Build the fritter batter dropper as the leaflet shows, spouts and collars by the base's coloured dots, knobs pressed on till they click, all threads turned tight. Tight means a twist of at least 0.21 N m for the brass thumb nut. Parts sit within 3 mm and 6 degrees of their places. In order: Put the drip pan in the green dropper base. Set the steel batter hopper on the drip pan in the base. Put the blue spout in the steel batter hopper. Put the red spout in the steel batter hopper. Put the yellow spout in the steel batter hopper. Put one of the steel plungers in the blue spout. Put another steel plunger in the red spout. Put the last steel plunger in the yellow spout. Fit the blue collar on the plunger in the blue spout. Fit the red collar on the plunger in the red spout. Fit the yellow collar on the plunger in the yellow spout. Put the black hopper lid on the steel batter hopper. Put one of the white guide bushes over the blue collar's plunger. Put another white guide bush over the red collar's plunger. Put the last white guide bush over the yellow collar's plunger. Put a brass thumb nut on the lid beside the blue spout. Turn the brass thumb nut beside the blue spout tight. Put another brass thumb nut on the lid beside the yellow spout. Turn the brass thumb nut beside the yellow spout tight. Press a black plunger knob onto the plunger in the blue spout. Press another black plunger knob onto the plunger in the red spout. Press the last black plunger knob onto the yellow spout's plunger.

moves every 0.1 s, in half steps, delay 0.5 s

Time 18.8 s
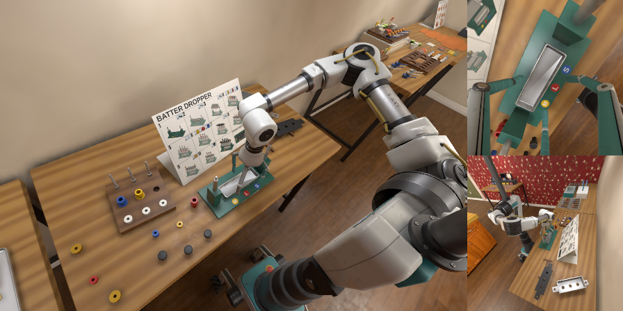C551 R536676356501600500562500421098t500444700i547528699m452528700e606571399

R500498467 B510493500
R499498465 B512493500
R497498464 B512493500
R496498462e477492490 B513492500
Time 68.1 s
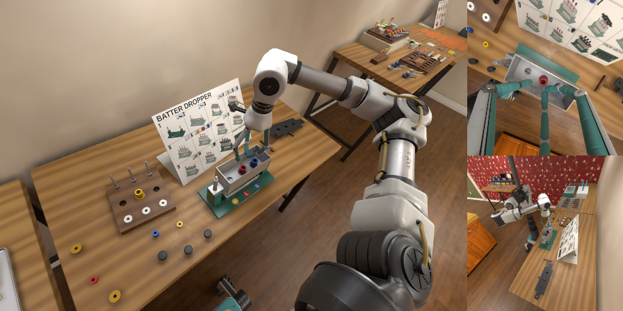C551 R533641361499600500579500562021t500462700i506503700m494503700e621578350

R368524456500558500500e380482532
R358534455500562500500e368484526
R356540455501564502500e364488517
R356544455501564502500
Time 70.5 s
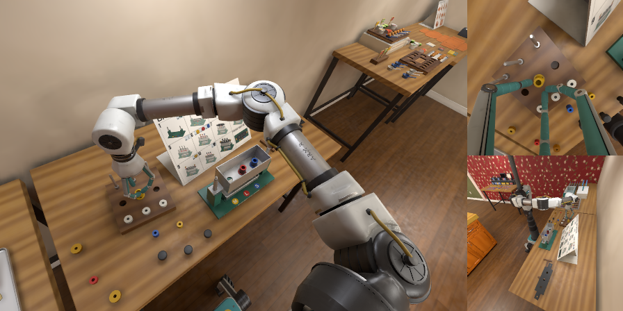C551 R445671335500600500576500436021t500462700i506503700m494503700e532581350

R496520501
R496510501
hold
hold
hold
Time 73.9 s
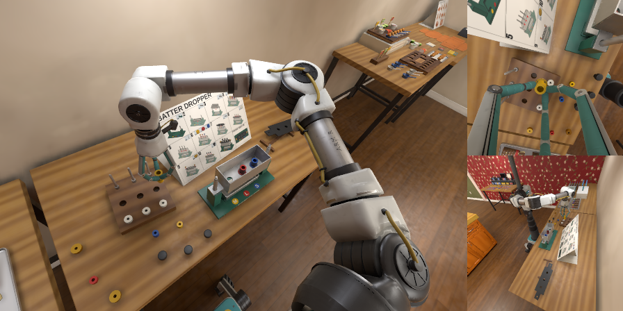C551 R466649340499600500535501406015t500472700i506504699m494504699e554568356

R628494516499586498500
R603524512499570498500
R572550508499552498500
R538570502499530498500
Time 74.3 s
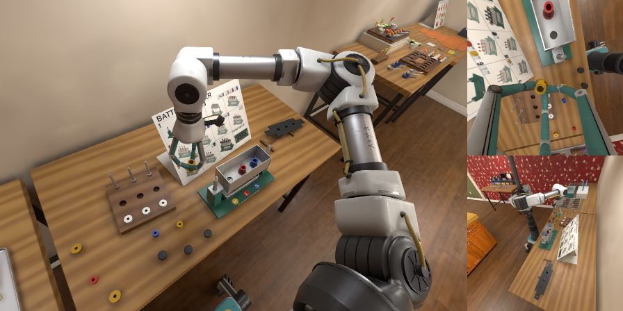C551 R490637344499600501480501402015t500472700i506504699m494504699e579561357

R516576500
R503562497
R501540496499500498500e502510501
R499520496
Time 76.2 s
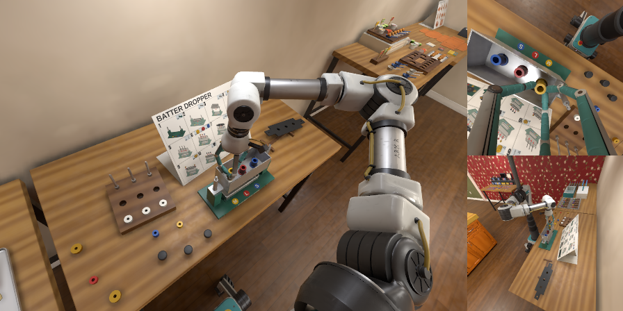C551 R519652349500600500423500436015t500472700i506504699m494504699e607569354

R499512496
R499512496
hold
R499502498
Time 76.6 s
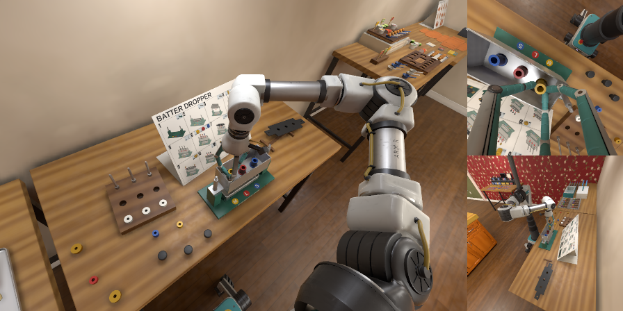C551 R519654349500600500422500437015t500472700i506504699m494504699e608570354

Rt500506499i500499500
Ri499498501m502496499
hold
Rt500507499i497496500
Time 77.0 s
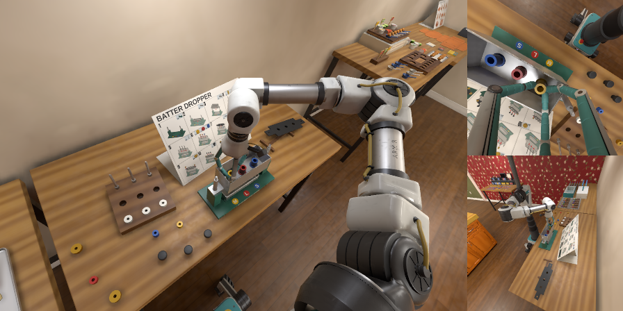C551 R519657349500600500422500437015t500472700i506504699m494504699e607571354

Rt500495500i496495498m500499500
hold
Ri498495498
Rt500496499i498498498
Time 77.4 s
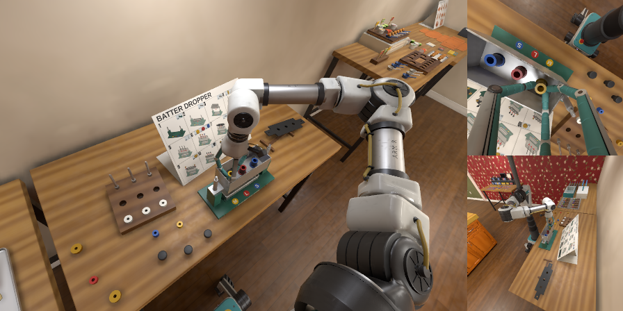C551 R519657349499600500422500437016t500472700i507505700m495504699e607572355

Ri499501499
Rt500496499i500503500
Rt500496500
hold
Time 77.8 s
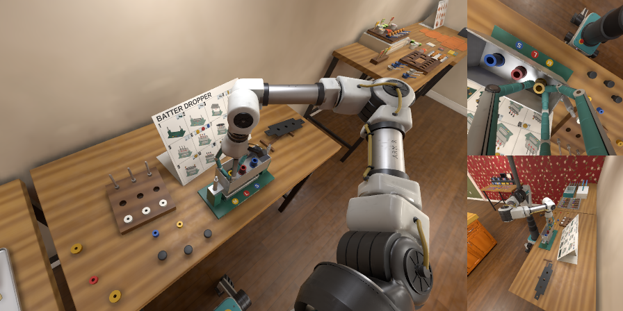C551 R519657349499600500422500437017t500467700i506502700m495504699e607572354

Rt500499501
hold
Ri499500500
hold
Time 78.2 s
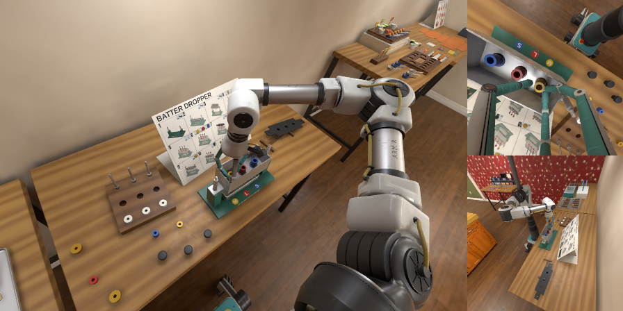C551 R519657349499600500422500437021t500462699i506503699m495504699e607572355

hold
R499472496t500506500i508505500m491505500
R499444496t500511500
R499418496t500513500
R495416497t500513500
R468436502500502500500t500513500m499500500
R434466507500506500500t500503498i495497498m505497498e439470510
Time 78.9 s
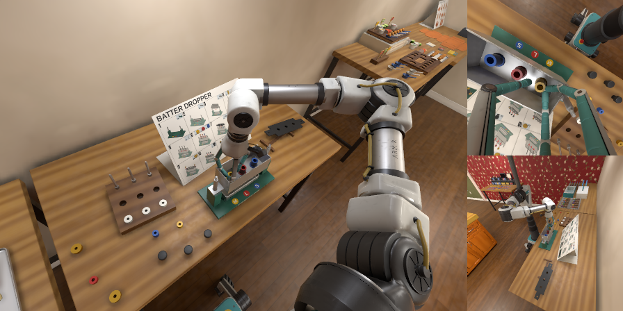C551 R519657349499600500422500437022t500461700i506503700m495504699e607572355

R394496515499510498500t500502500i500500499m500499500
R366512519502514499500t500502500i501501500m499500500
R352524520502514499500
R350530519501514502500
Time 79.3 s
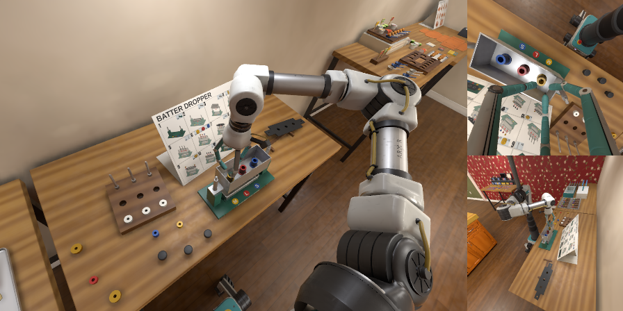C551 R519645349499600500422499437025t500475700i514508700m486509700e608568353

R350534521501516502500
R353536522501516502500
R353538522502516501500
R356540519502514501500
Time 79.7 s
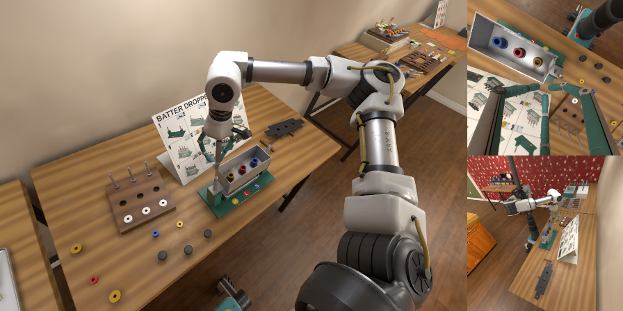C551 R503642352500600500419500441019t500482700i513507699m487507699e591563356

R372538517502512501500e374534469
R394534515501510504500
R428524511503508503500
R456516505
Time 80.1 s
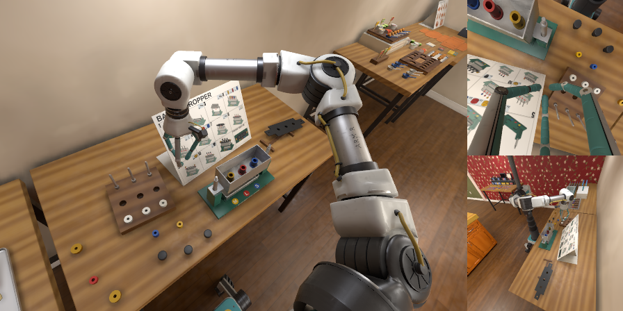C551 R475649356501600499414500449019t500484699i514508699m486508699e563565357

R478508502
R492504500501502502500
R498500499
R499498498
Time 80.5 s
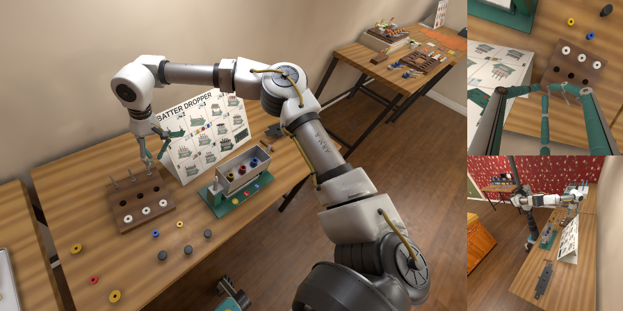C551 R451656360501600499410501457019t500484699i514508699m486508699e539571351

hold
hold
hold
R498514499
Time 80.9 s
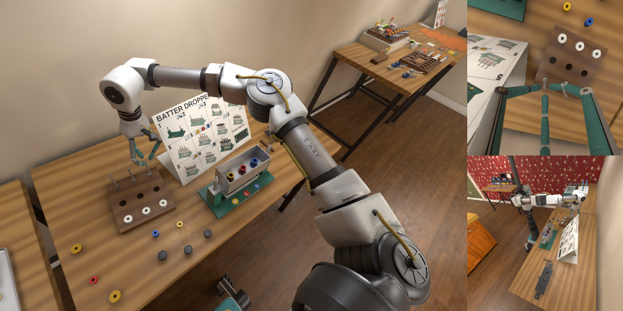C551 R445659361500600500409500459019t500484699i514508699m486508699e533573349

R496530499
R496540499499498498500
R497534497
R501522496
hold
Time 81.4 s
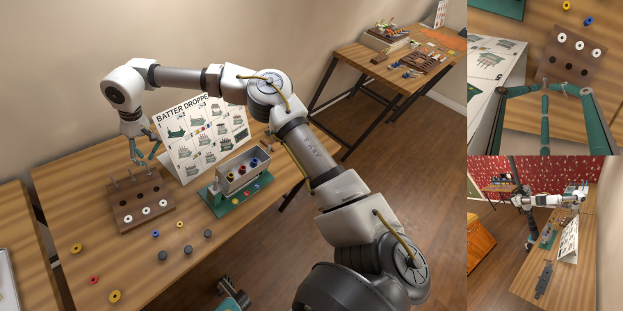C551 R445659361499600500409500459019t500484699i514508699m486508699e533573349

R501500498
hold
hold
Rt500505500i496498500m504498500
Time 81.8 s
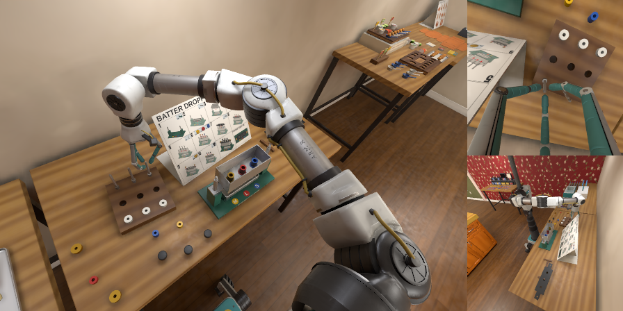C551 R444666361500600500409500458019t500484699i514508699m486508699e532577349

hold
Rt500505500i496498500
Rt500504500i496498500m504498500
Rt500503499i497498499m503498499
Rt500507498i492495497m509495497
Rt500501500i500499500m501500500
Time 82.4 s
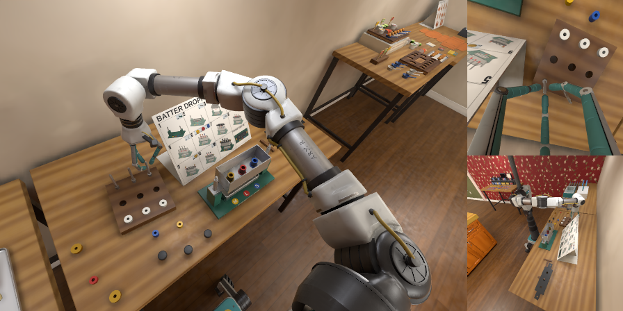C551 R444666361500600500409500458018t500485699i513508699m487507699e532578349

Rt500504499i495497499m505497499
Rt500508497i490494496m509494496
Rt500511496i486492494m513492494
R499484498t500510496
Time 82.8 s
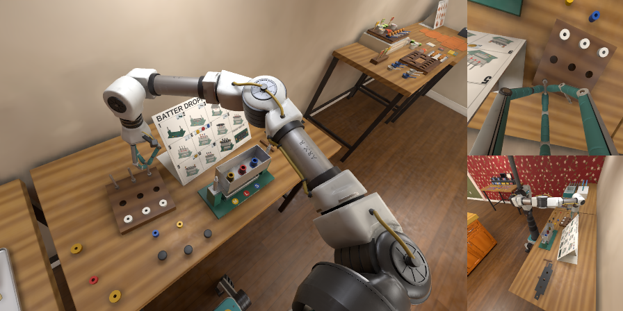C551 R444666361500600500409500458006t500491699i509505699m491505699e532578349

R499458496
R503422497m512494495
R510388497
R529372499
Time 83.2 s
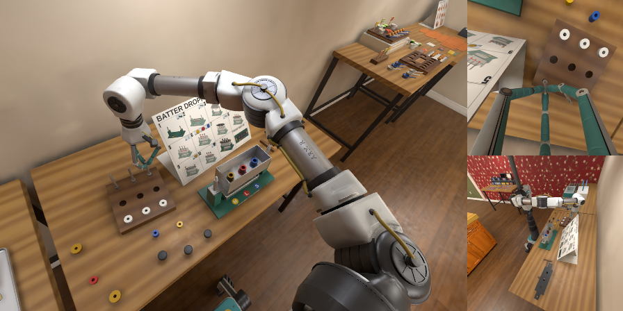C551 R444666361500600500409500458004t500492699i508505699m493504699e532578349

R556370500
R588384504
R613398505
R632418507
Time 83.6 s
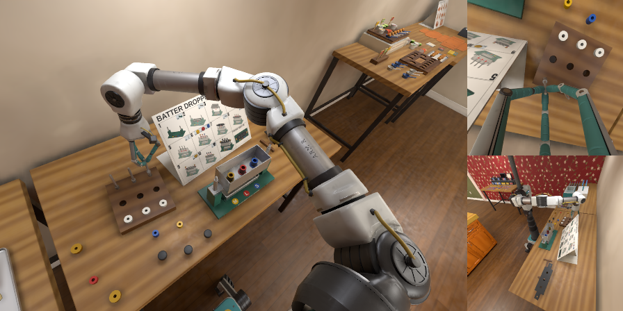C551 R444660361500600500409500458003t500493698i507505699m493504699e532575349

R641434508e635462516
R645446507e639474511
R647456507
R651466508
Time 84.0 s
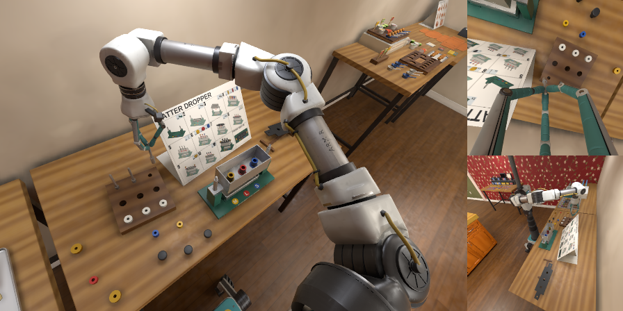C551 R453638362500600500409500458003t500493698i507505699m493504699e543563351

R651476510
R653484509
R653492507
R651502508
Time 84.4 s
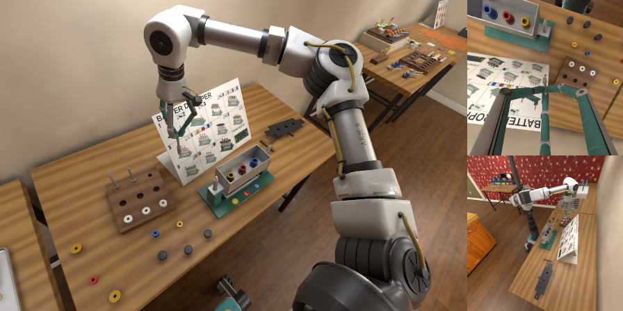C551 R478625364499600500409500458003t500493698i507505699m493504699e568555354

R651514508
R636528508501500498500e620556462
R611540506
R577542500
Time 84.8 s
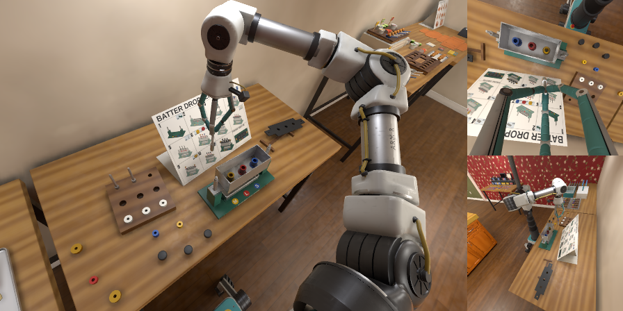C551 R506620366499600500409499458003t500493698i507505699m493504699e595557354

R541536499
R516526498
R503514497
Rt500508497i486493494m512493495
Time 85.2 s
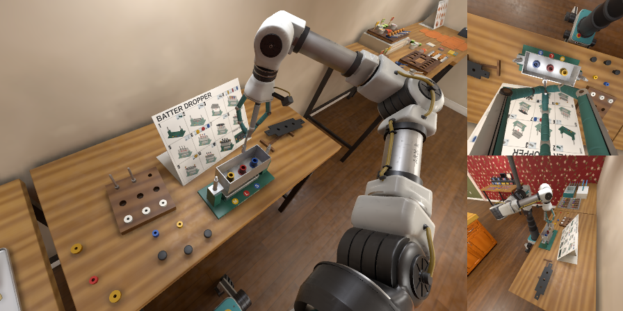C551 R534623369499600500409499458003t500493698i507505699m493504699e619567348

R499500496
hold
hold
hold
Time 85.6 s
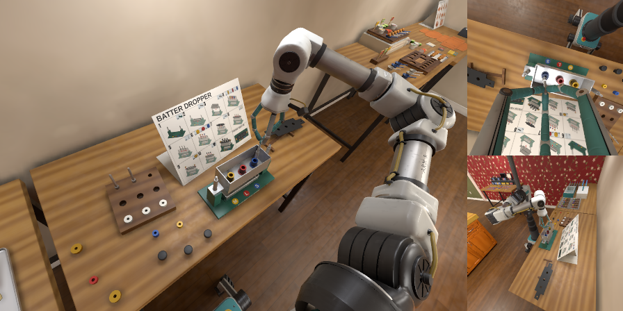C551 R545630370500600500409500458003t500493698i507505699m493504699e628573345

hold
R501500498498500501500
R503504497497502503500
R503508497
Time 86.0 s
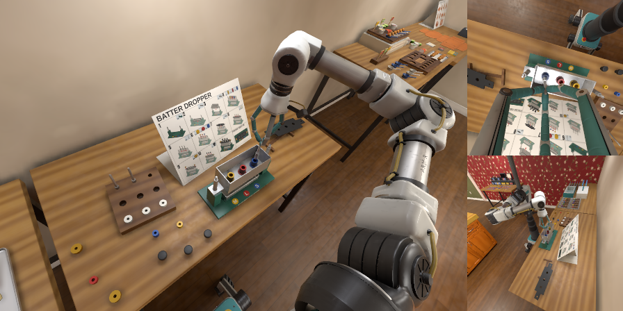C551 R545631370500600500409500458003t500493698i507505699m493504699e628573345

R503510497497500505500
R501510498
R501510498499500502500
R499510498
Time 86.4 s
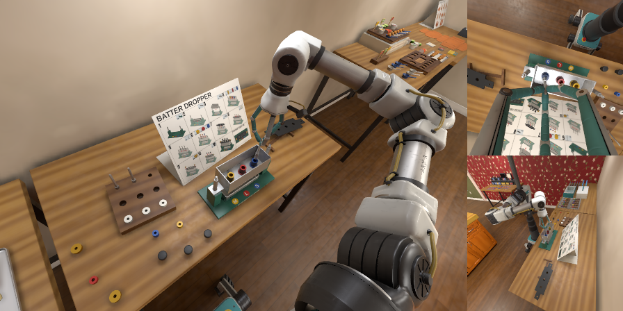C551 R545631370500600500409500458003t500493698i507505699m493504699e629573345

R499510496
R499510496
R501510496
R501510496
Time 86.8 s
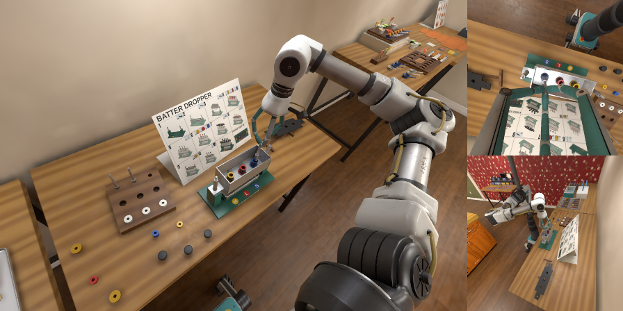C551 R545633370498600498409497459003t500493698i507505699m493504699e630575344

R499510496
R499512498
R499512498
R499510496
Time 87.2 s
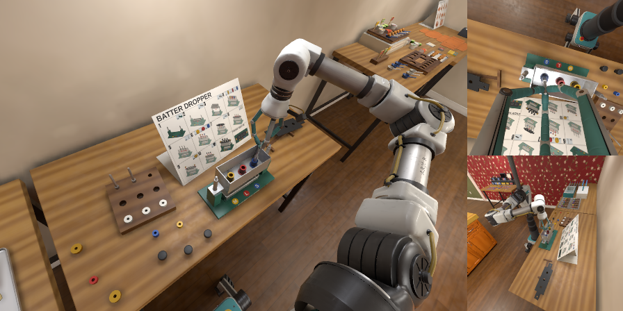C551 R545636370498600498409497459003t500493698i507505699m493504699e631576344

R499508496
hold
hold
hold
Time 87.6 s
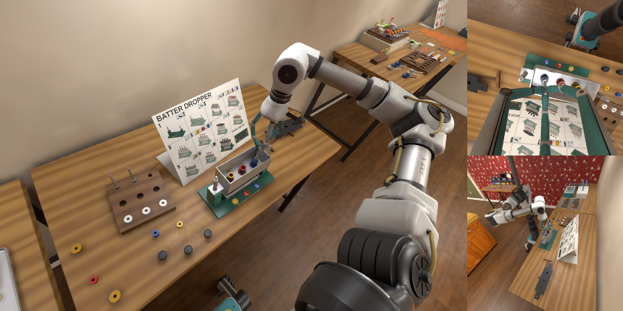C551 R545638370498600498409497459003t500493698i507505699m493504699e631577344

Rt500507498i488493494m511494495
Rt500503499i494497498m505497498
Rt500499500i501500500m499500500
Ri501501500m499501500
